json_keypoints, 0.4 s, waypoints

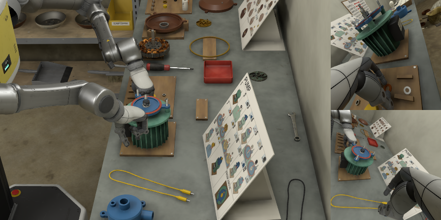R 576 -326 225, 0 0 -100, 71 70 0, 13, tips 15 30 134, 16 71 135, 7 47 81, -11 43 72. L 552 145 4, 0 0 -100, -56 83 0, 6, tips 17 -34 122, 18 -68 124, 7 -47 72, -11 -43 64. Base. Camera 782 -1569 1246, -7 80 -59, 100 5 -4
{"right": {"points": [575.9, -326.3, 345.5, 564.3, -337.8, 225.4, 588.1, -314.5, 225.5], "thumb": [15.1, 29.6, 134.3], "index": [16.1, 71.5, 135.1], "middle": [6.8, 46.8, 80.7], "ring": [-11.0, 43.2, 71.5]}, "left": {"points": [552.2, 144.8, 123.9, 544.6, 156.0, 4.0, 559.5, 134.2, 3.9], "thumb": [17.0, -34.5, 122.4], "index": [18.2, -67.6, 123.6], "middle": [7.1, -46.7, 72.4], "ring": [-10.6, -43.3, 64.3]}, "base": [0.0, 0.0, 0.000]}

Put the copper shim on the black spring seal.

{"right": {"points": [576.0, -326.2, 345.5, 564.6, -337.5, 225.5, 588.1, -314.6, 225.6], "thumb": [15.4, 30.1, 134.4], "index": [15.9, 71.6, 135.1], "middle": [6.9, 46.8, 80.0], "ring": [-11.0, 43.2, 71.6]}, "left": {"points": [552.8, 145.1, 138.2, 546.9, 153.7, 18.2, 558.2, 137.2, 18.1], "thumb": [17.0, -40.5, 120.5], "index": [19.2, -61.6, 121.6], "middle": [7.1, -47.7, 68.7], "ring": [-10.6, -44.3, 62.1]}, "base": [-0.2, 0.1, 0.000]}
